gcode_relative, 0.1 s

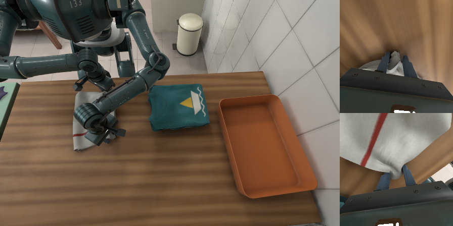R 336 110 12, 0 0 -100, -59 -81 0, 34. L 548 140 12, 0 0 -100, 82 -58 0, 35. Base. Camera 751 349 665, -41 6 -91, 7 100 3

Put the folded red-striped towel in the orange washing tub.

T1 G91 G1 X0.1 Y-0.4 Z0.0 A0.0 B0.0 C0.0 S29.7
T2 G91 G1 X0.0 Y0.0 Z0.0 A0.0 B0.0 C0.0 S31.1
